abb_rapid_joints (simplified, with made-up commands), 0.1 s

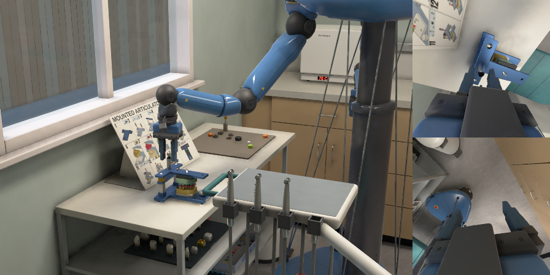R joints 45 -1 114 0 -114 -45, 319 -456 883, 0 0 -100, 0 -100 0, 94. L joints 84 38 70 0 -107 -135, 144 777 946, 0 0 -100, -78 -63 0, 32. Torso joints 711. Base. Camera -1419 1698 1563, 79 -55 -29, -57 -82 -1
T_ROB_R: MoveAbsJ [45.1,-0.6,114.4,0.0,-113.9,-45.1], v10, fine, tool0;
T_ROB_R: g_MoveTo 94.0;
T_ROB_L: MoveAbsJ [83.5,37.6,69.7,0.0,-107.4,-134.7], v10, fine, tool0;
T_ROB_L: g_MoveTo 32.0;
Set_torso [710.6];
Set_base [0.0,0.0,0.0];

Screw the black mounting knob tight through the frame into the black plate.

T_ROB_L: MoveAbsJ [83.5,38.8,72.4,0.0,-111.2,-134.7], v200, fine, tool0;
